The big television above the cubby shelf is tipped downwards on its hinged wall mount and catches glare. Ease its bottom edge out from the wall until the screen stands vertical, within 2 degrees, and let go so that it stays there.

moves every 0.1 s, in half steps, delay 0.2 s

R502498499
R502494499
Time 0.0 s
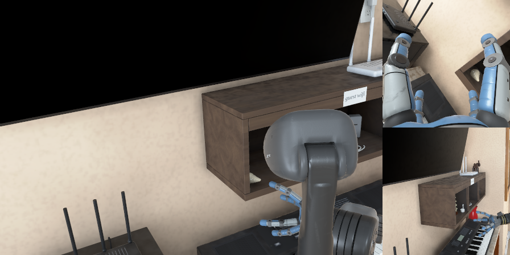C521 R545645464415508553553505585126t500427623i572500623m500572623r428500623e560607384

R502484499e500486500
R500470500e501468502
R500458500e501456502
R502450499e499456498
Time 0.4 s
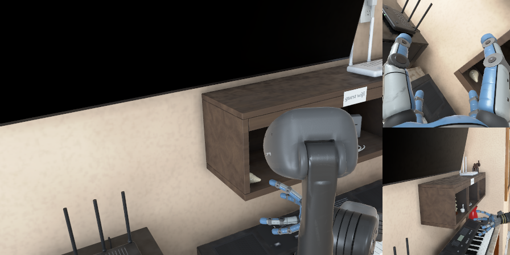C521 R545643464415508553553505585126t500427623i572500623m500572623r428500623e559607384

R502446499e498458497
R502452499e499458498
R502458499e501458502
R503458501e501458502
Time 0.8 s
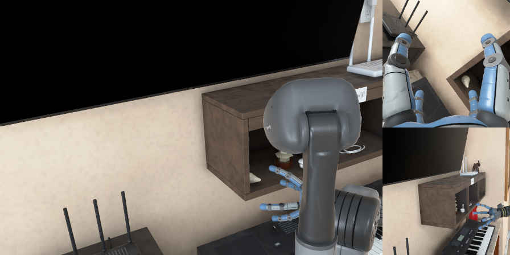C521 R545632464415508553553505585126t500427623i572500623m500572623r428500623e559597383

R501458502e501458502
R500458500e501458502
R502458499e500458500
R502458499e501458502
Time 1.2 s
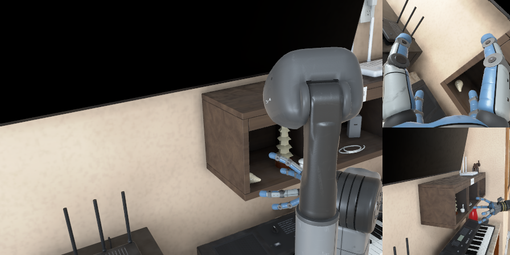C521 R545623464415508553553505585126t500427623i572500623m500572623r428500623e559588383

R502462499e502458503
R502472499e504458507
R502486499e503474505
hold
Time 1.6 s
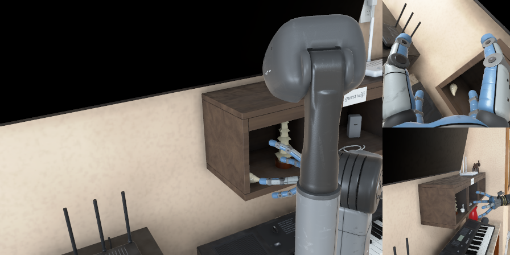C521 R545615464415508553553505585126t500427623i572500623m500572623r428500623e559579383

hold
hold
hold
R485490506500498493500
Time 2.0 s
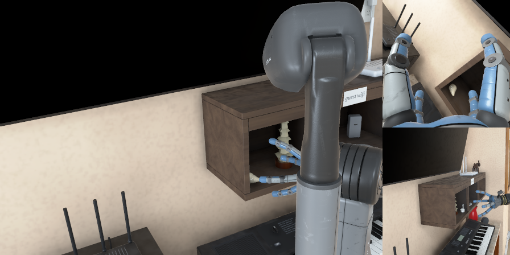C521 R545614464415508553553505585126t500427623i572500623m500572623r428500623e560576384

R465484511500494484500
R441476518498492473500
R425468522502494467500t500501501i498500501m500499501r501500501
R414460524506500466500t500501500i499500500m500499500r501500500
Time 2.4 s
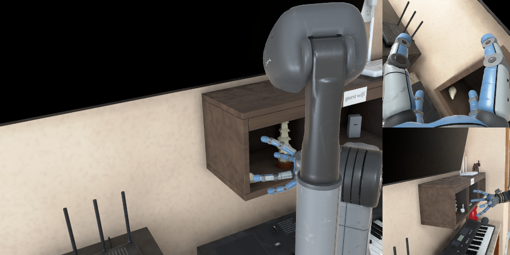C521 R539613465415515550551501586126t500427623i572500623m500572623r428500623e559576382

R413454525510508469500
R415448528513516474500t500504501i494500502m500493502r507500502
R419444532517522481500t500501500i501500500m500500499r500500499
R431448537519528489500t500504501i493500502m500494502r506500502
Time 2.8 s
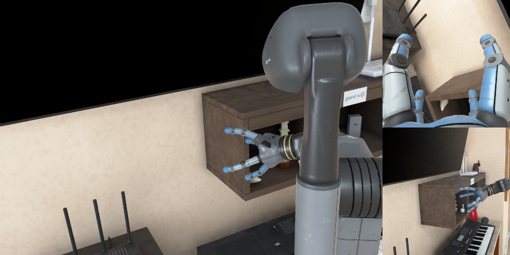C521 R521605471422533553551484585126t500429623i571500624m500571624r429500624e558577374

R442456540520532495500t500499499i502500499m500503499r497500499
R453464543522532499500t500503500i495500501m500495501r505500501
R462470543523530500500t500498499i504500499m500503499r497500499
R467476542524530502500i502500499m500502499r498500499
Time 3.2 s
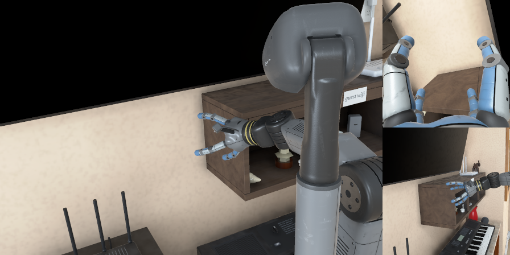C521 R506595480438530572565469569124t500431624i568500625m500568624r432500624e563577373

R471478542525530504500t500499500m500503499r497500499
R472480539528526505500i500500499m500501499r499500499
R473480537530522504500t500501500
R472480532533520504500t500505501i495500502m500494502r506500502
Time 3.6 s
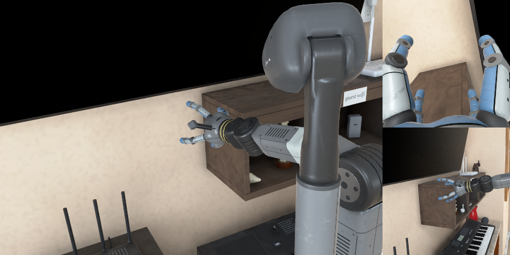C521 R499590490455515588578459547126t500430623i570500624m500570624r431500624e562576380

R474482531534518503500t500500499i501500500m500501500r499500500
R473482529536516502500t500504501i494500502m500494502r506500502
R473482525536514502500t500499499i500500499m500501499r499500499
R475482521537510504500t500504501i495500501m500494501r506500501
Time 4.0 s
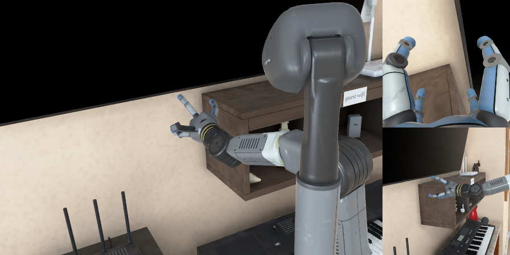C521 R493586497468491594584452525121t500433624i568500624m500568624r433500624e555576390

R477482520537508504500t500499499i502500498m500502498r498500498
R476484518537506504500t500504501i496500501m500496501r504500501
R477486516537504504500t500499499i503500499m500503499r497500499
R481488515540502505500t500498499i502500499m500502499r498500499
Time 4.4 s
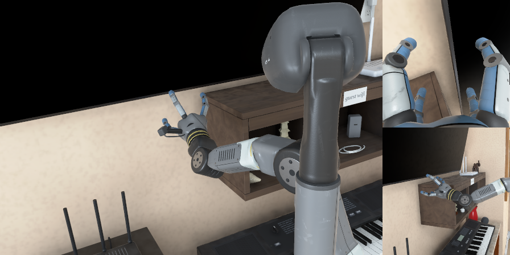C521 R487582502475466591586450505117t500435624i565500624m500565624r435500624e546579400

R486488515540502505500t500498499m500502499r498500499
R490490515539500503500i501500499
R494492513537498504500t500501500
R501494513537498504500i499500500
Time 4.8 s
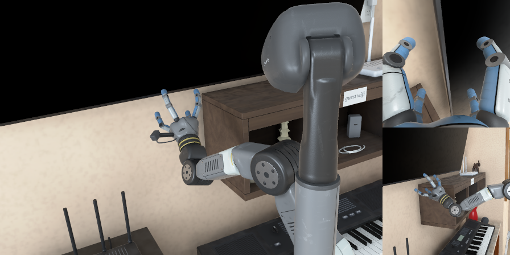C521 R482579505478441577588454490119t500434623i567500623m500566624r434500624e537585411

R504496511537498504500t500501500
R510498510534498503500m500499500r501500500
R514498508530498504500
R515498505524498502500t500505501i493500501m500494501r506500501
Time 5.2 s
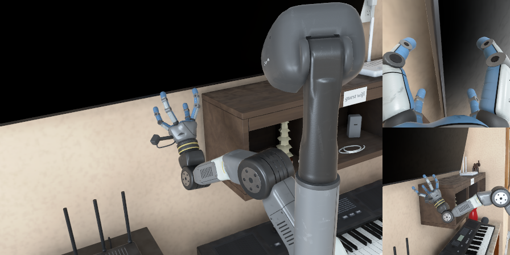C521 R481578508478422558589460480118t500435623i566500623m500566623r434500623e532594422

R511498503516500500500t500500501i499500500m500501500r499500500
R507498500t500499500m500500499r500500499
R506498499503500501500m500502499r498500499
hold
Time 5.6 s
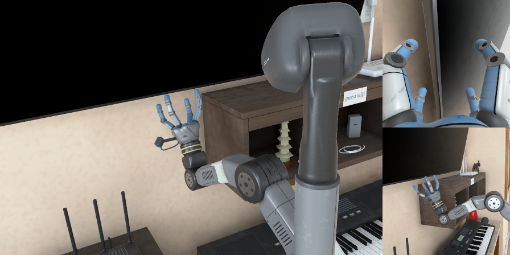C521 R483578509479414546590464475114t500437624i563500624m500564624r436500624e530601429

hold
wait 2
R503496498
R505494497
hold
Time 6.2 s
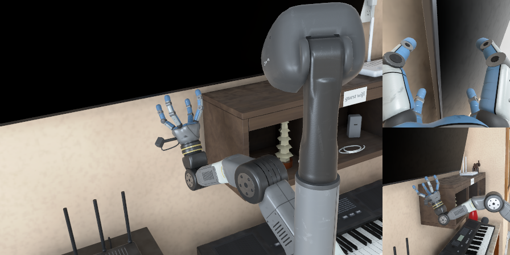C521 R483578509479413545590465475116t500435623i565500623m500565623r435500623e530602429

hold
hold
R501488506t500504501i498500501m500497501r503500501
R497476515t500508501i491500502m500490502r510500502
R492470523t500505500i496500500m500495500r505500500
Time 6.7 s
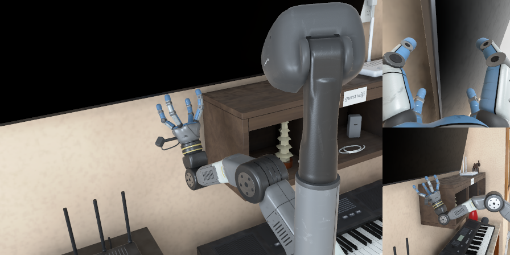C521 R483578509479413545590465475116t500435623i565500623m500565623r435500623e531601429

R491468524t500503499
R491468521i499500499m500498499r502500499
R494468517t500501499i498500499m500497499r503500499
R499472510499498498500t500502500i497500499m500496500r504500500
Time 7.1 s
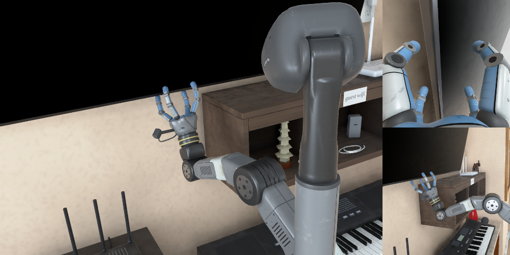C521 R481573513479413545590465475104t500441624i559500624m500559624r441500624e530604431

R502476503t500504500i496500499m500497500r503500500
R503484501t500501500i499500500m500498500r502500500
Rt500505501i493500501m500491501r509500501
Rt500500501i496500500m500497500r503500500
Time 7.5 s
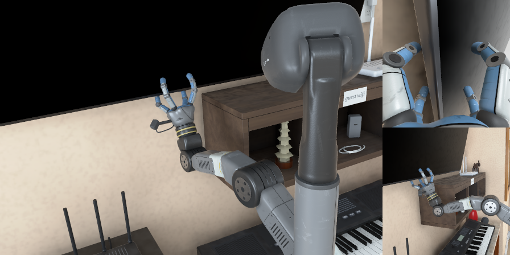C521 R480567516478413545590464475099t500443623i556500623m500555623r445500623e529606433

Rt500506500i489500500m500491500r509500500
Rt500508500m500492500r508500500
Rt500511500i490500500m500495500r505500500
Rt500509500i495500500m500495500r505500500
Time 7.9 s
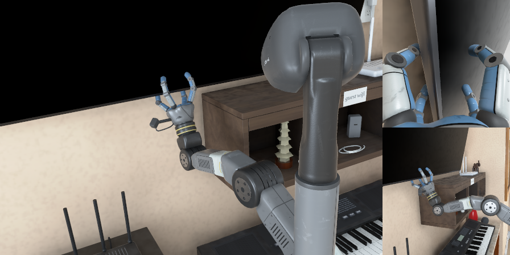C521 R480567516478414545590464475091t500446624i551500623m500550624r450500624e529606433

Rt500497500i498500500m500498500r502500500
Rt500500499i493500499m500491499r509500499
Rt500505499i487500497m500486497r514500497
Rt500510499i484500497m500484497r516500497
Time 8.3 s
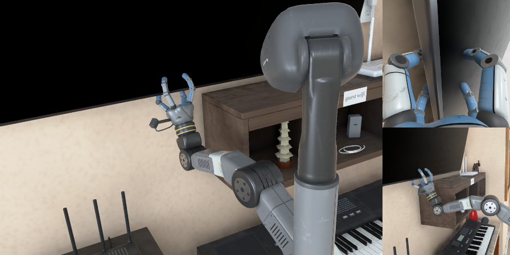C521 R479567516478414545590464475076t500454624i543500623m500543624r457500624e529606433

Rt500512499i485500497m500484497r515500497
Rt500514498i485500497m500483496r514500497
R503496498498500501500t500511499i487500498m500486497r512500498
Rt500508500i492500499m500490498r508500499
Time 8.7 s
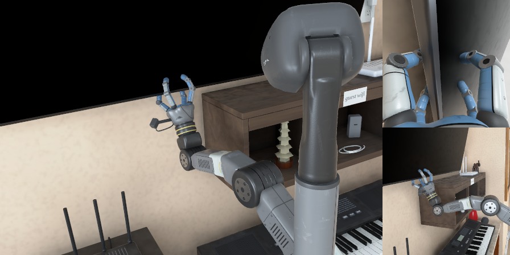C521 R480567516478413545590464475069t500455623i535500622m500537622r465500622e529607433

Rt500504500i495500499m500493499r504500500
Rt500503500i497500500m500496500r502500501
Rt500502500i499500500m501498500r500500501
Rt500501500i500500501m501499500
Ri501500500m501500500r501500500
R503492498t500501500m500501500r501500499
hold
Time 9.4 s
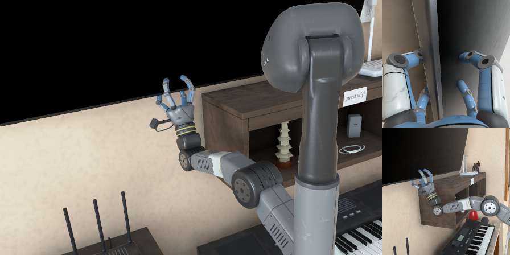C521 R480567516479413544590465475068t500454623i535500622m500536622r463500623e529607433

R503492498t500503500i498500500m500498500r504500499
Rt500506500i494500499m500493499r508500499
R503492498t500508500i492500499m500491499r509500499
Rt500508499i490500498m500489498r510500498
R506492494t500506499i493500499m500492499r506500499
R508494491t500504500i495500500m500494500r504500500
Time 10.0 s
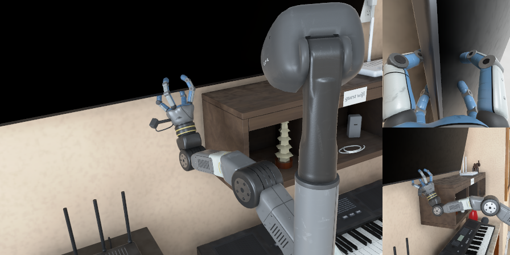C521 R480567516479413545590465475068t500455623i536500622m500537622r464500622e529607433

R511494482t500502500i498500500m500496500r501500500
R516496475t500502500i499500500m501498500r501500500
R520496466t500502500i502500500m500501500r501500500
R524496454t500502500
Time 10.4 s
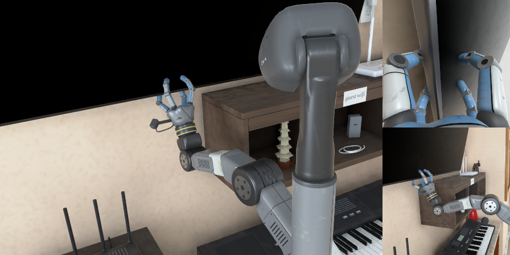C521 R480567516478413545590464475066t500454623i534500622m500534622r462500623e529605432

R527494450t500505500i499500500m500499500r506500499
R528494449t500509499i493500499m500493499r512500498
R528492449t500514498i488500497m500488497r518500496
R527490447i488500497m500488497r518500496
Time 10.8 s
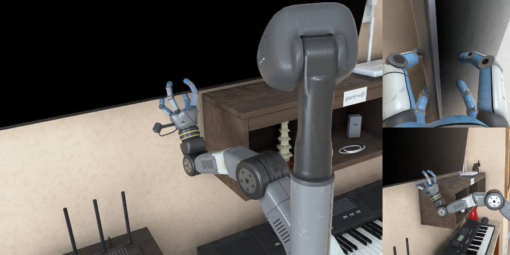C521 R483569510478414546590464475069t500452623i535500622m500534622r461500623e532599427

R527488450t500510499i496500499m500496499r513500498
R526488453t500506500i504500501m500504501r508500499
R525486456t500504500i508500502m500508502r505500499
R523486459t500503500i509500502m500509502r504500500
